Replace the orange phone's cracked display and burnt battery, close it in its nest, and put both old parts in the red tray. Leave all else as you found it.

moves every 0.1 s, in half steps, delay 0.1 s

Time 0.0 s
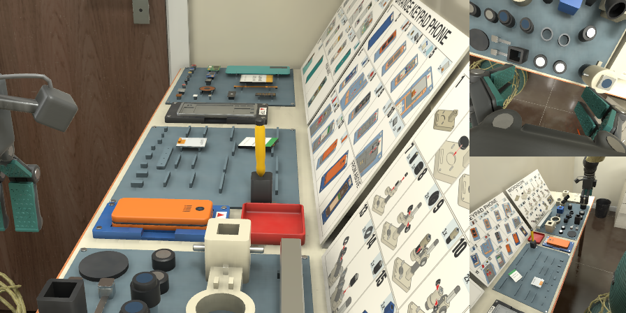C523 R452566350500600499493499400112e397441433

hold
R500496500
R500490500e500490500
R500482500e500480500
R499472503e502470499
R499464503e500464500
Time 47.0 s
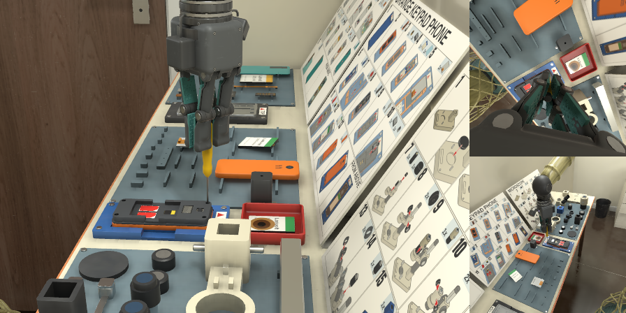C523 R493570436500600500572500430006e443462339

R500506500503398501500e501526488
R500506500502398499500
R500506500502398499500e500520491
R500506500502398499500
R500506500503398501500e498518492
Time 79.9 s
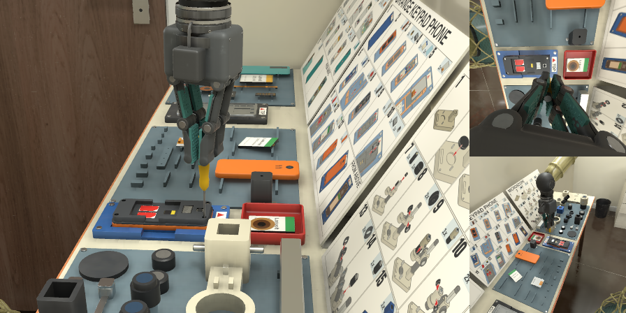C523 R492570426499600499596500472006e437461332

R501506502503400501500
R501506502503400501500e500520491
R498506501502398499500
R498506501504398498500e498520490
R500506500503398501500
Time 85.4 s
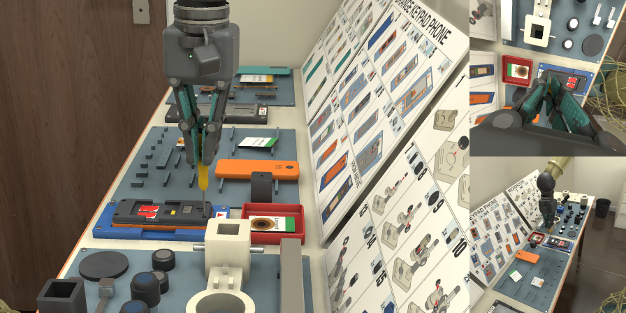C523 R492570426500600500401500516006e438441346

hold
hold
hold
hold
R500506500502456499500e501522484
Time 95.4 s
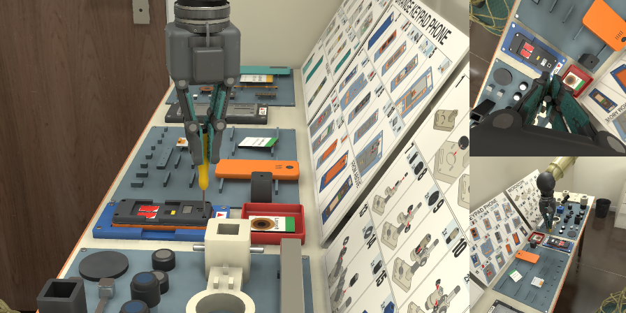C523 R492570426500600500595500531006e437462332

R500506500502398499500e497516488
R500506500502398499500
R500506500502398499500e497516488
R500506500504398498500
R500506500504398500500e498518490
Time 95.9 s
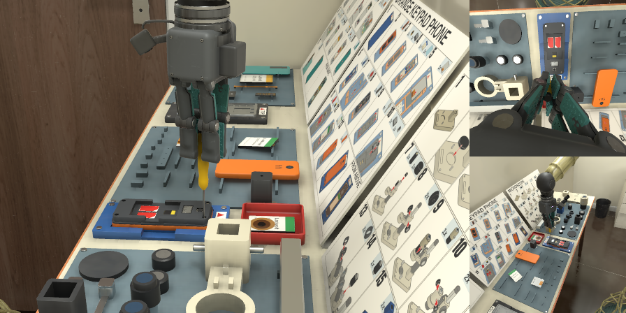C523 R492570426500600499529501596006e437466330

R500506500503398501500e501522493
R501506502502398499500
R500506500502398499500e499514494
R500506500502418499500
R500506500502458499500
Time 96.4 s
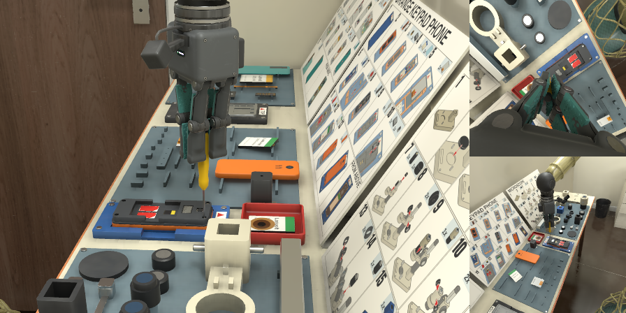C523 R492570426500600499439501579006e437469329

hold
hold
R501506502500498500500
hold
R500500500
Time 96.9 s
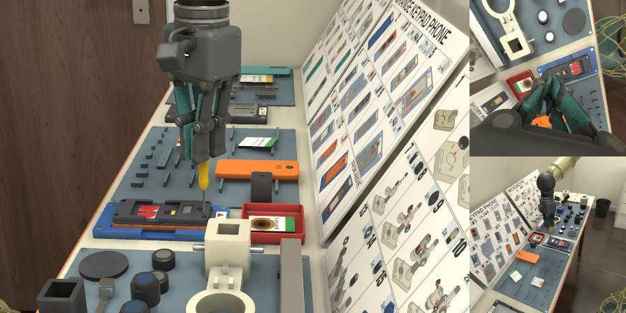C523 R492570426500600499425500567006e437469328

R500494500502504499500
R500494500500538500500e497500497
R498496501498578501500
R499500503498596501500e502492504
R501498502498598501500
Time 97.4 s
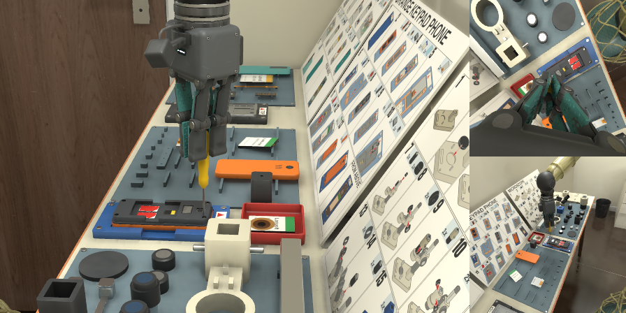C523 R492569426500600500448500586006e436468328

R500500500498600501500e500488504
R500498500497600499500
R499500503497600499500e499488503
R501498502498600501500
R500500500498600501500e499488503
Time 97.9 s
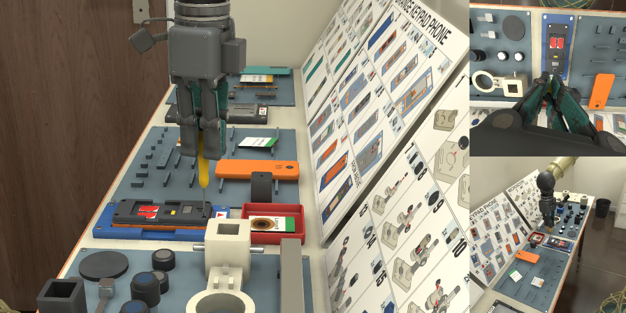C523 R492569426500600500540500592006e437465330

R500498500497600499500
R500500500497600499500e501488506
R501500502500600500500
R501500502500600500500e501488506
R500498500498600501500
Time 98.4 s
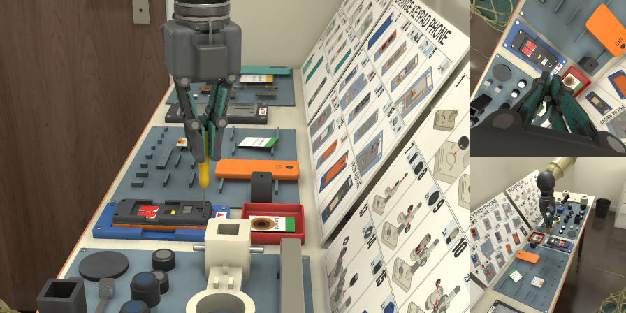C523 R492569426500600500598500520006e437461332

R498500501498598501500e502484510
R499498503498600501500e502486508
R500500500498600501500
R500500500498600501500e501482511
R500498500498600501500
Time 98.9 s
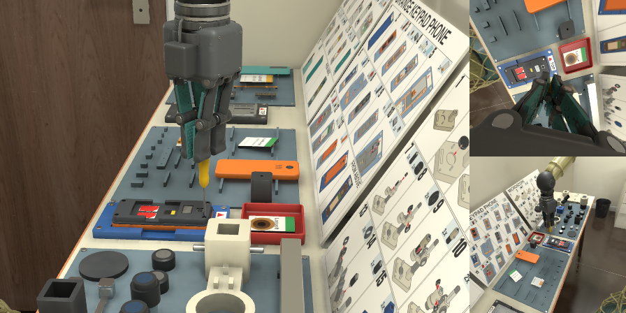C523 R492569426500600500573500432006e437456334

R500498500498600501500e499478512
R501498502497600499500e501482511
R498500501497600499500
R498500501498600501500e500476515
R498498501498602501500e500478515
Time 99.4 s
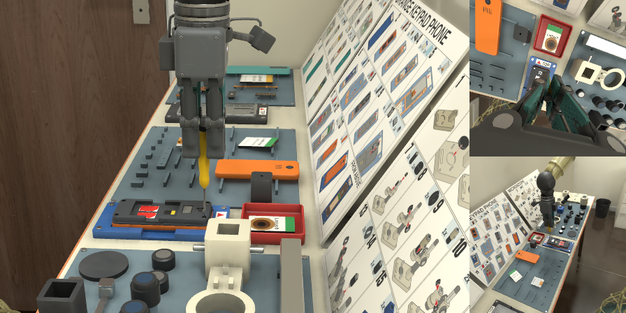C523 R492569426500600500487500401006e437451338

R500500500500604500500
R500500500500604500500e500472520
R499498503498604501500e503476521
R498498501498604501500
R500498500497604499500e500466529
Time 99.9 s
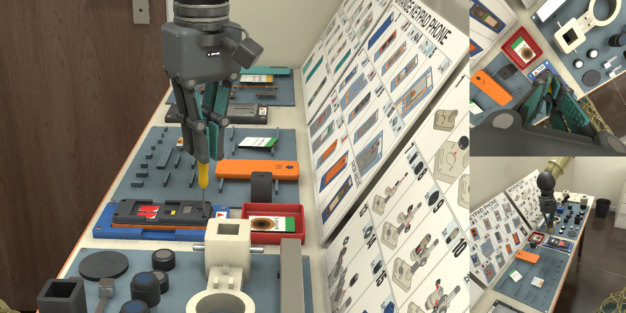C523 R492569426500600500410500457006e438444343

R501500502498588501500
R500500500500548500500
R500502500
R498508501
R498508501
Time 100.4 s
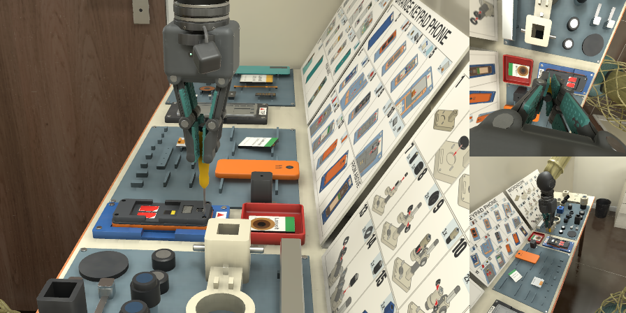C523 R492569426500600500401500516006e438438348

R500506500
R500506500
hold
hold
hold
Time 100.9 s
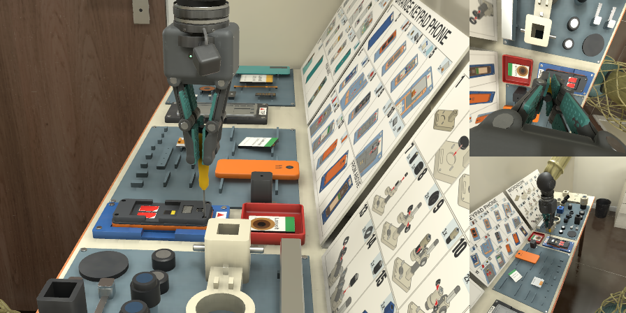C523 R492570426500600500401500516006e438438349

R500506500500456500500e503522483
R500506500500410500500e502536471
R500506500503396501500
R500506500503394501500e500536471
R500506500502394499500e500536471
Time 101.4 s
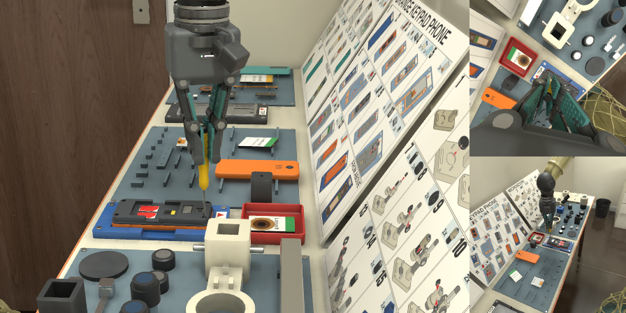C523 R492570426500600500406500465006e438443345

R500506500502394499500e499534474
R500506500503394501500
R500506500502396499500e500532480
R501506502502398499500
R500506500502398499500e499528483
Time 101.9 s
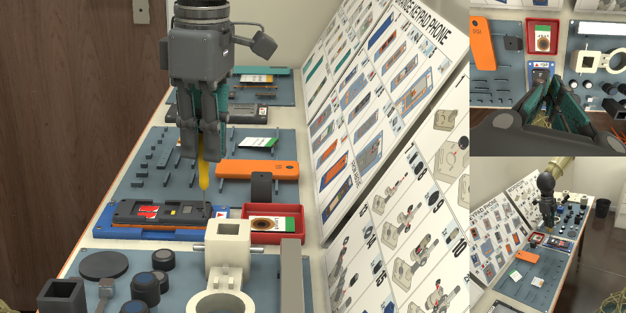C523 R492570426500600500478500402006e438450338

R500506500503398501500
R500506500503398501500e500526485
R501506502502398499500
R501506502502398499500e500524487
R501506502502398499500
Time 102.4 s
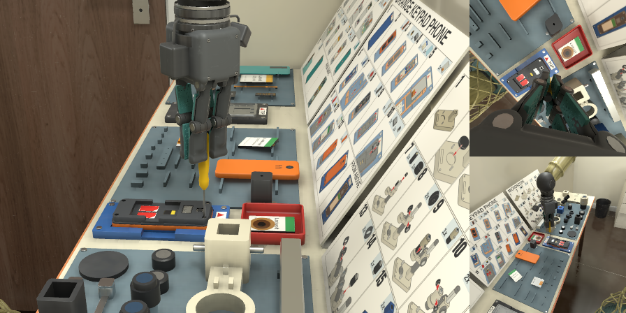C523 R492570426500600500567500426006e437456335

R500506500502398499500e498524486
R500506500504398498500
R500506500504398500500e499524489
R501506502503398501500
R501506502502398499500e500520491
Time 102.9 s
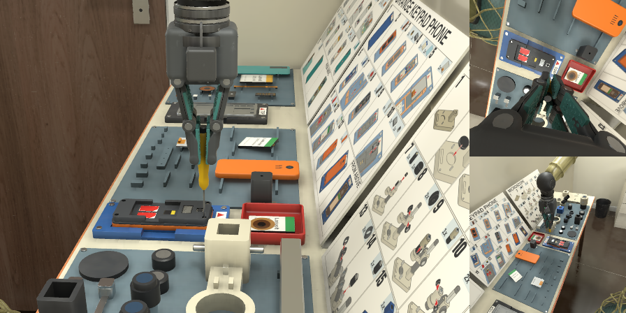C523 R492570426500600500599500512006e437461332

R498506501502398499500
R500506500504398498500e498520490
R500506500503398501500e499522489
R500506500503400501500
R500506500502400499500e498516492
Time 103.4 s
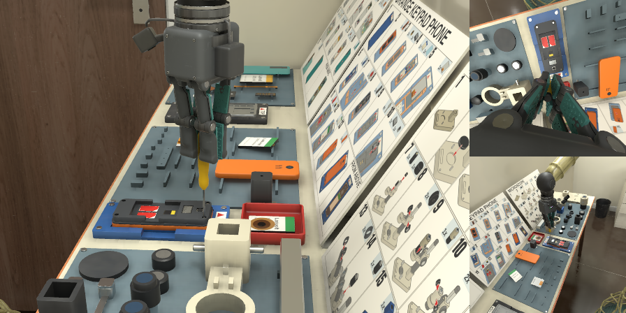C523 R492570426500600500547500588006e437465330

R498506501502398499500
R500506500503398501500e498516490
R500506500503398501500
R500506500503398501500e498516492
R500506500502418499500
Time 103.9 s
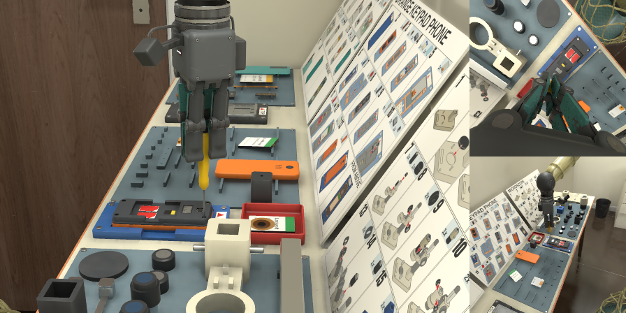C523 R492570426500600500455500589006e437468329

R500506500500456500500
hold
hold
hold
hold
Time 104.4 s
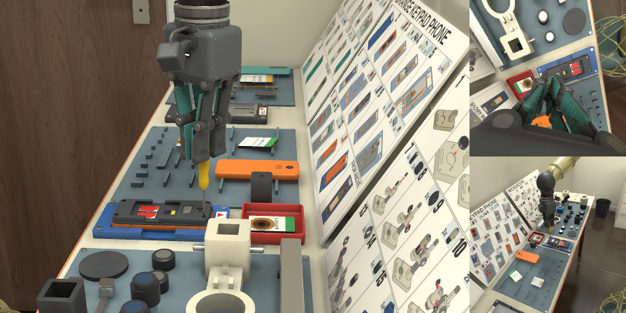C523 R492570426500600499425500567006e437469329

hold
R500500500
R500494500500506500500
R500494500500542500500e500502500
R499496503500580500500
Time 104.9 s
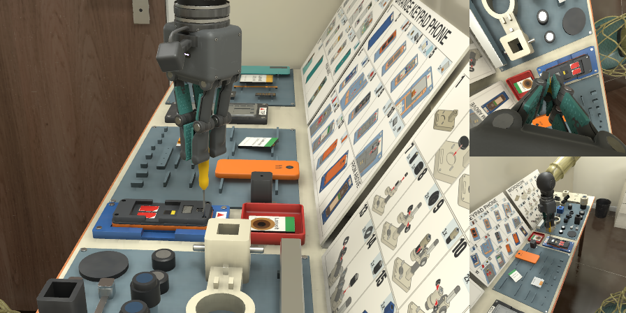C523 R492569426500600500427500568006e436468329

R499498503498596501500e502492504
R501498502498600501500
R501500502497600499500e501488506
R500500500497600499500
R498500501498600501500e500488504
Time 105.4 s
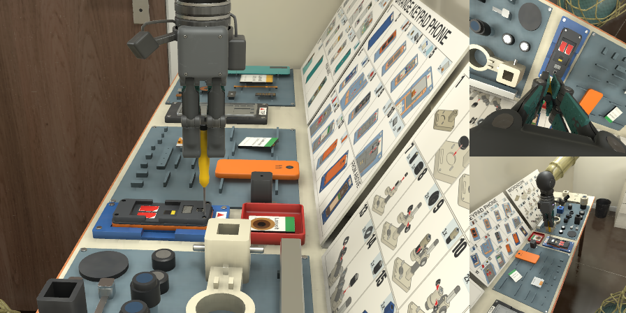C523 R492569426500600500505500600006e437466329

R501498502500600500500
R500500500498600501500e500486504
R500500500498598501500
R501500502498600501500e501486506
R501498502497600499500e501488506
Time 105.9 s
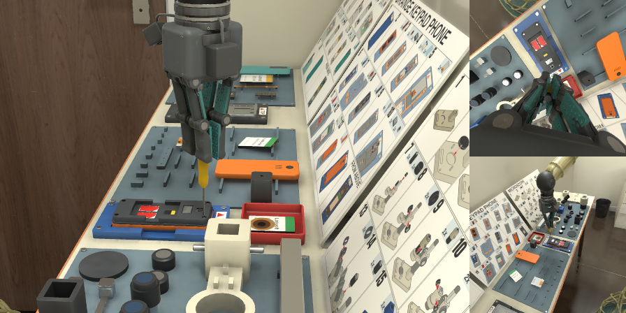C523 R492569426500600500584500554006e437462331

R500498500497600499500
R498498501498600501500e499480507
R499500503498600501500e501486506
R500500500498600501500
R500500500498600501500e500482509
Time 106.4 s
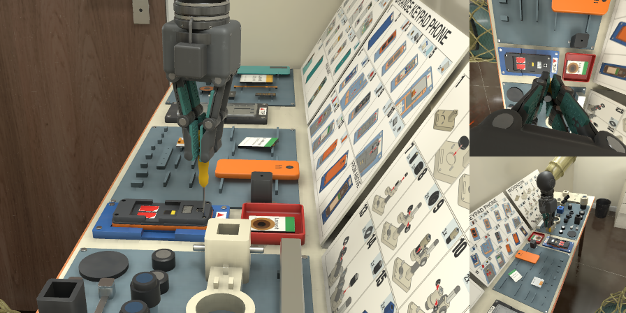C523 R492569426500600500593500462006e437458334

R500498500498600501500
R500500500498600501500e501480511
R501498502497600499500e501480511
R498500501497600499500
R498498501500600500500e500478513
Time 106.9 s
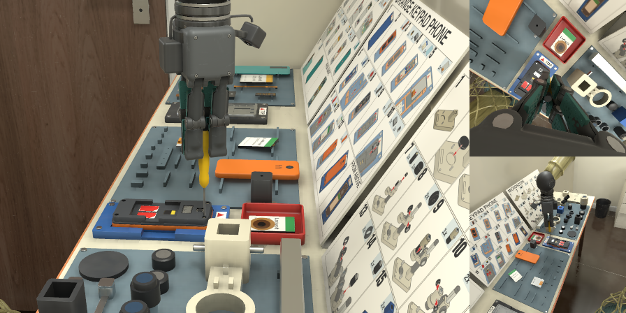C523 R492569426500600500522500403006e437452337

R500498500500600500500
R500500500498602501500e501476517
R500500500498604501500e500476520
R499498503498604501500e501472522
R498498501498604501500e503472525
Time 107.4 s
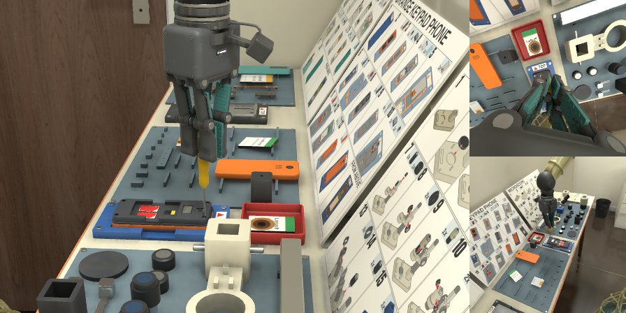C523 R492569426500600500432500427006e437445342

R501498502497604499500e502466528
R498500501498604501500
R498500501500584500500e499472527
R501500502500542500500
R500504500500512500500
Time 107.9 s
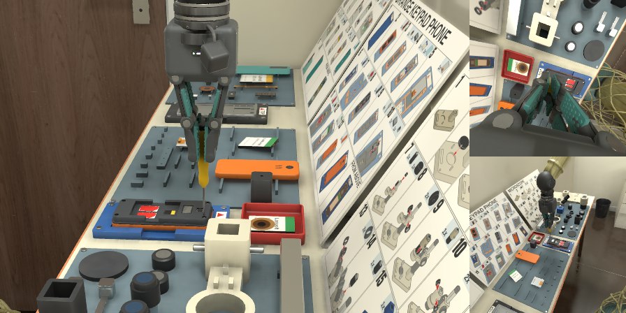C523 R492569426500600500401500511006e438437349

R500506500
R500508500
hold
hold
R500506500500456500500e501520484
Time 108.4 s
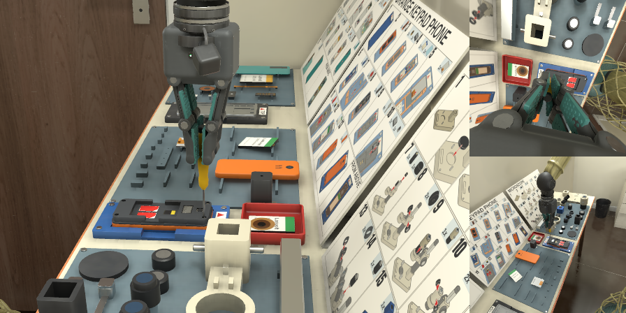C523 R492570426500600500401500516006e438437350

R500506500500410500500e502534471
R500506500502394499500
R500506500502394499500e499536470
R500506500502394499500
R500506500503394501500e500536471
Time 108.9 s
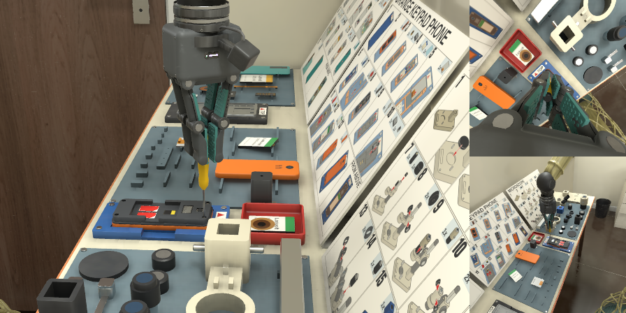C523 R492570426500600499415500447006e438443344

R500506500503394501500
R500506500502396499500e499532478
R501506502502398499500
R501506502503398501500e500530480
R501506502503398501500
